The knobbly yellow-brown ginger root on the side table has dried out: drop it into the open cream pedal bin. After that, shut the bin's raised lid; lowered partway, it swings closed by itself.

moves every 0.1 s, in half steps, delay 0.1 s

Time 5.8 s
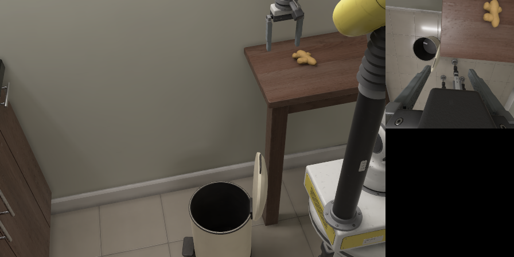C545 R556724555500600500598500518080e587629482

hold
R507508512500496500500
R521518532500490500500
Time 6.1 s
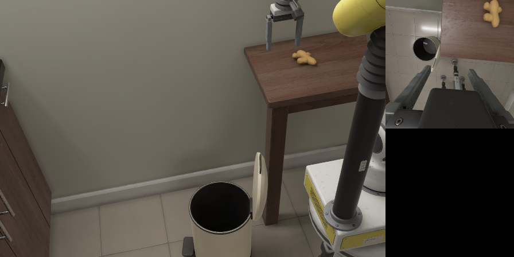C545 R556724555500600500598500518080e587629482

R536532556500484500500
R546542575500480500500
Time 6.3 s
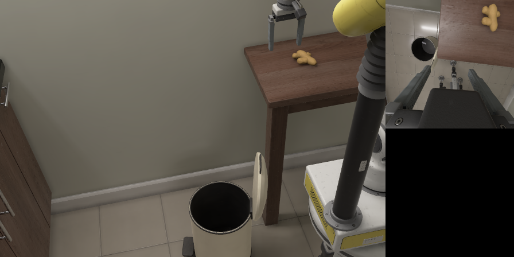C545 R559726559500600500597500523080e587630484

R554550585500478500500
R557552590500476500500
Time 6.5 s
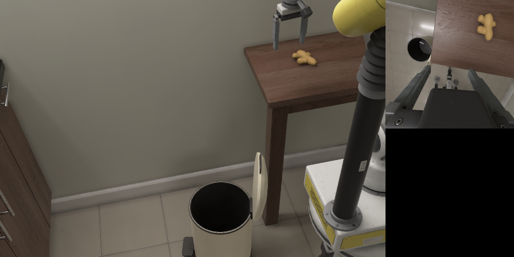C545 R565732570500600499595500532080e588636495

R555550587502474500500
R555550589502474500500
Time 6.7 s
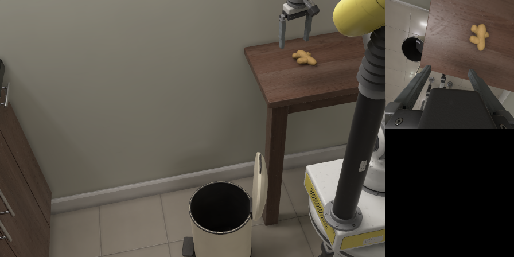C545 R571738579500600499591500541080e590642503

R554548585502476500500
R552548584500476500500
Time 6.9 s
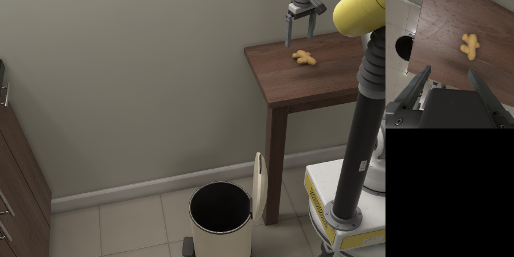C545 R577743588500600500587501549080e593650510

R546542573500480500500
R534532556502486499500
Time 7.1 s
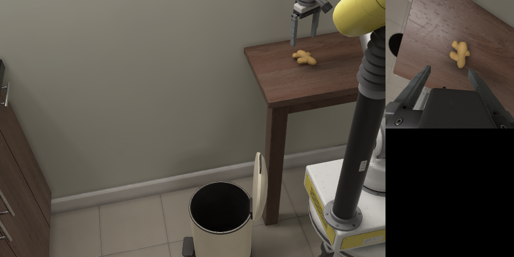C545 R582748597500600499583501556080e595658517

R519516531502492499500
R509506514502496500500
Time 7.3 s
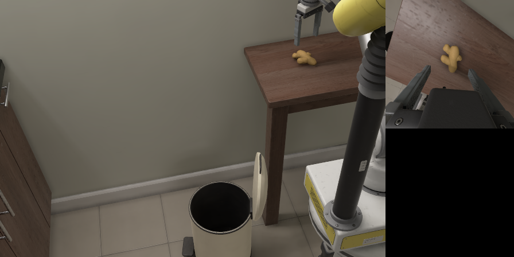C545 R584750600500600500581500558080e596661519

hold
hold
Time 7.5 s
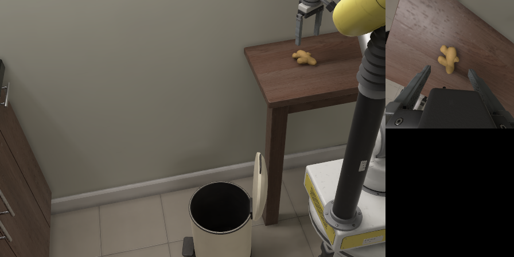C545 R585750601500600500581500559080e596663520

hold
hold
R499526498
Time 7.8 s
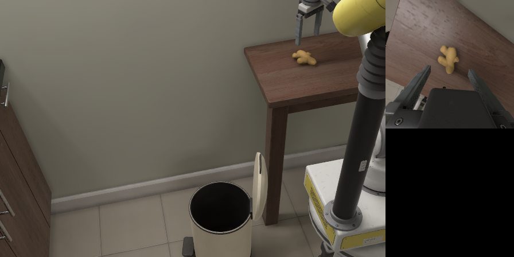C545 R585750601500600500581500559080e597662520

R497552497500498500500
R497566497
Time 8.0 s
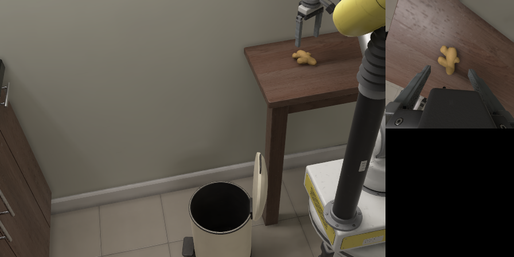C545 R585755601500600500580500560080e596664520

R499562498
R499556498
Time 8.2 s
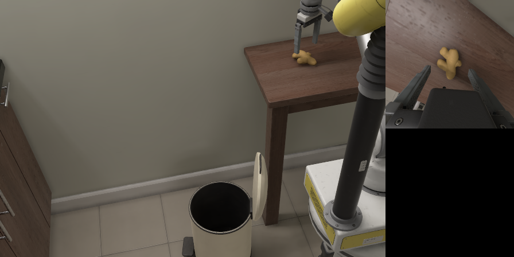C545 R585762600500600500580500560080e596666522

R500552500
R500546500
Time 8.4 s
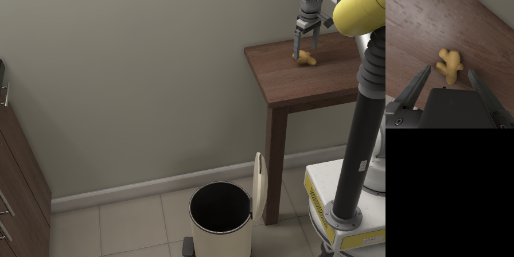C545 R584767600500600500580500560080e596669523

R500540500
R500522500
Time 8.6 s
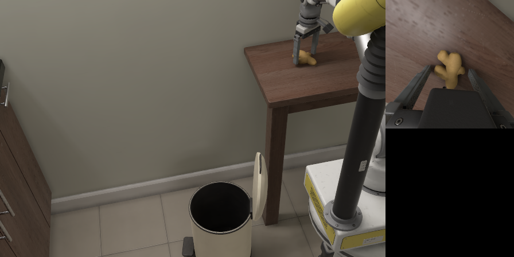C545 R584771600500600500580500560080e596670524

hold
hold
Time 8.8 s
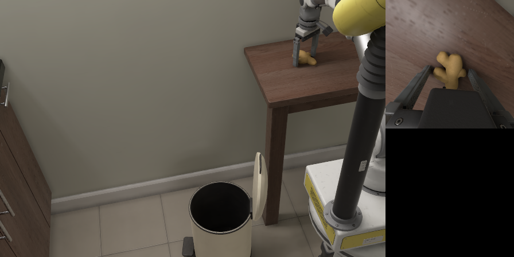C545 R584773600500600500580500560080e596671524

R500500500500500500493
hold
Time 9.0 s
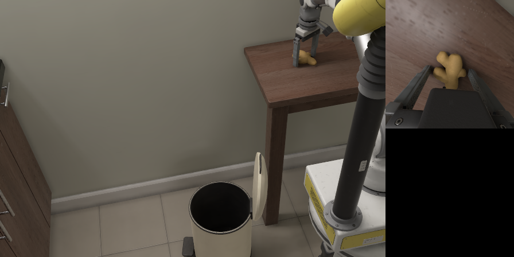C545 R584773600500600500580500560080e596671524

R500500500500500500493
hold
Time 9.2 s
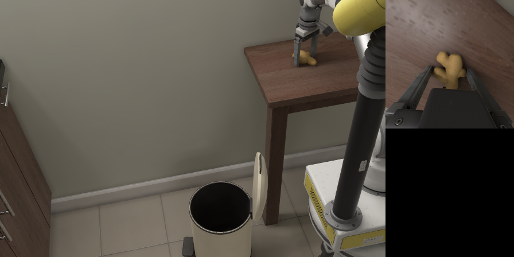C545 R584773600500600500580500560067e596671524

R500500500500500500493
hold
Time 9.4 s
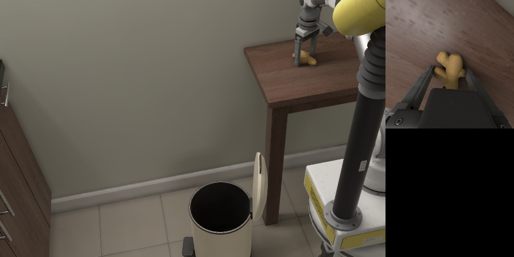C545 R584773600500600500580500560066e596671524

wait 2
R501476494500500500493
R499452487500500500504
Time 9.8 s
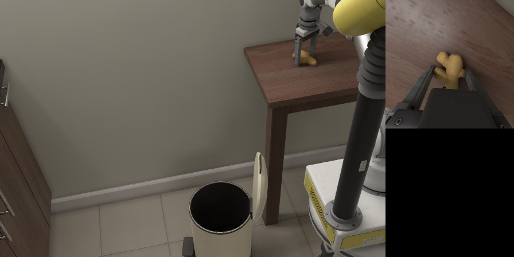C545 R584773600500600500580500560065e596670524

R495426476502500500500
R486416464
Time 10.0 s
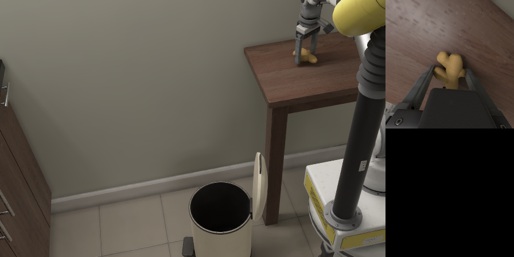C545 R584766598500600501580500560065e596664521

R471424452
R454450444500500502500
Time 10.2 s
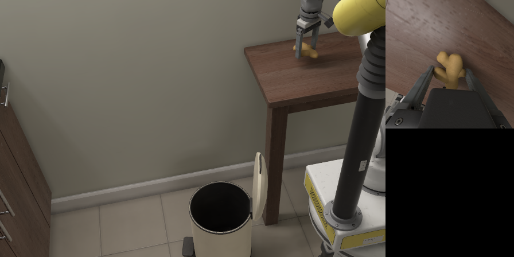C545 R583757594499600502580499560065e595656515

R438478434
R423496428501500502500
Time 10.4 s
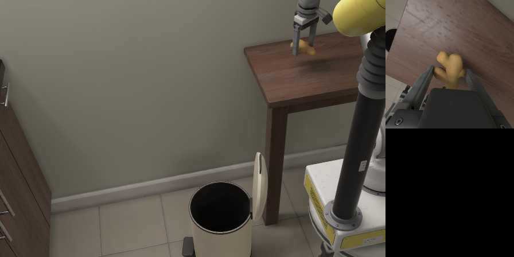C545 R579754590499600501580500560065e594653513

R415514426
R415520426502500500500
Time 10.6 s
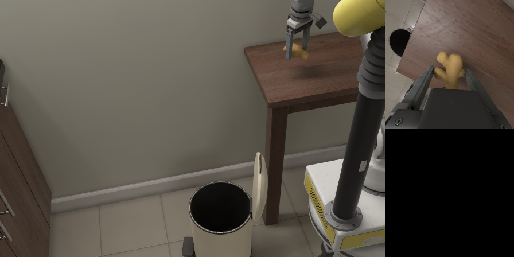C545 R568753580498600502580500560065e589646506

R415522428502500500500
R413522426501500502500
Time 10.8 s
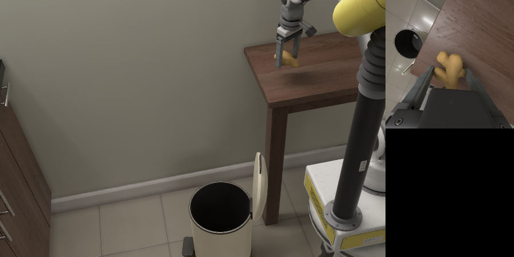C545 R562755574498600503580500560065e587645505

R415522426
R415522426501500502500
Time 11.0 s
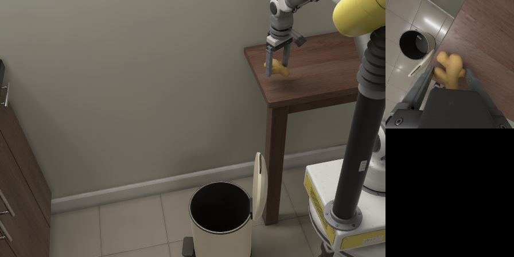C545 R552758566498600504580500560065e583643501

R415524428
R415530428501500502500
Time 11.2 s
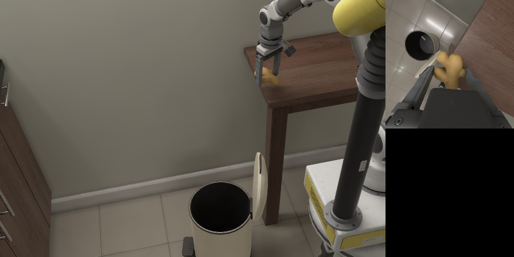C545 R541761556497600504580500560065e575642497

R416538430
R418544431501500502500
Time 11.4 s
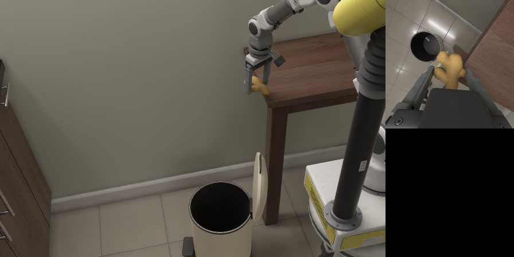C545 R532764549496600505580500560065e570643495

R423552434
R427560437502500500500
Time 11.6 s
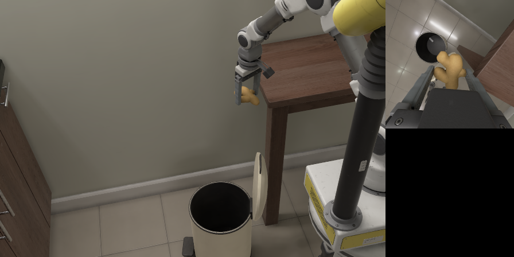C545 R525768543496600505580500560065e567644494

R432570442502502500500
R437578448501502502500
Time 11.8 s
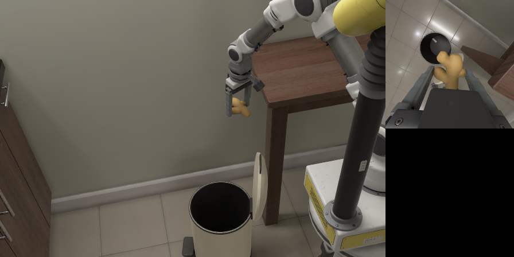C545 R515776535496600506580500560065e556649492

R443588453501500502500
R451594457
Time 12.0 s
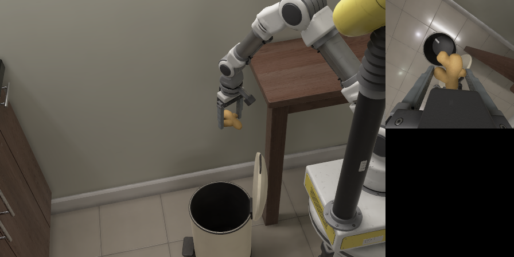C545 R509785530495600506581500559065e549655492

R459600463
R468604472
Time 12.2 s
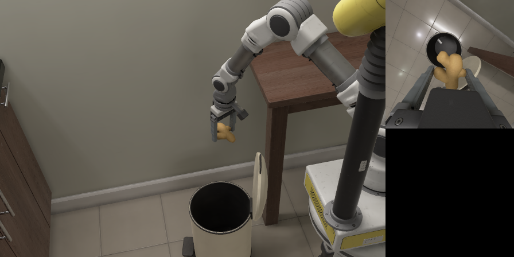C545 R504795525495600507581500559065e543663492

R475610477
R481612483
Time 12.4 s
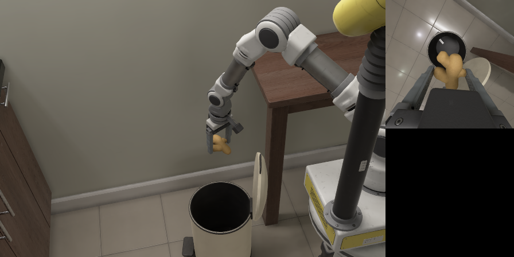C545 R501807522495600507581500559065e537672492

R488614489
R493612494
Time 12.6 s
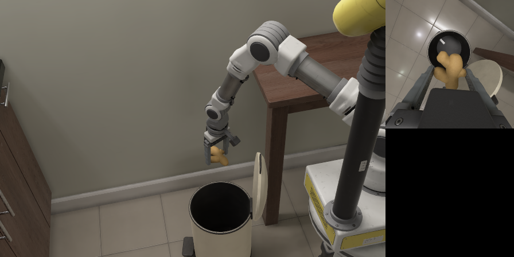C545 R499819521495600507581500559065e533682493

R496614499
R498614500
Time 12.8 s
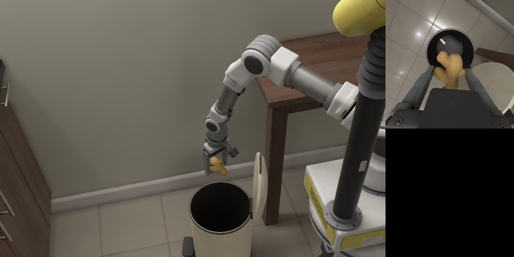C545 R498828520495600507581500559065e532688494

R500616500
R500614500
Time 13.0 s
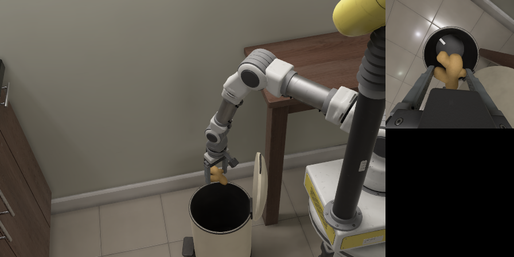C545 R498844520495600507581500559065e530706495

R502614500
R500614500
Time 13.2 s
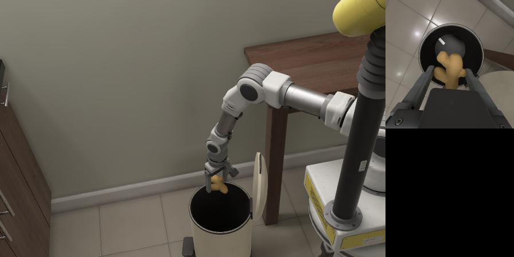C545 R498853520495600507581500559065e530712495

R500610500
R500606500
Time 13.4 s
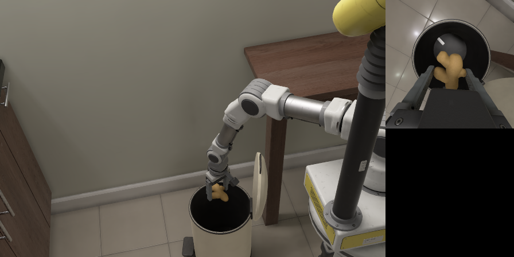C545 R498868520495600507581500559065e532731493

R500586500
R500560500
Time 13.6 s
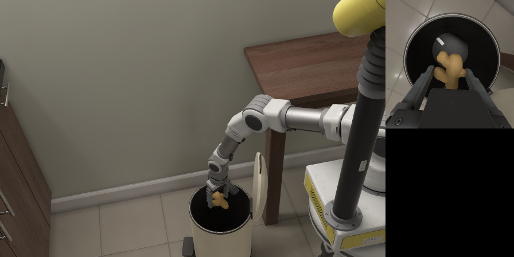C545 R498877520495600507581500559065e534738492

R500530502
hold
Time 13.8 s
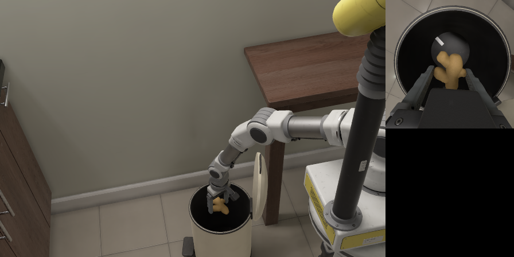C545 R498884520495600507581500559065e537747490

hold
hold
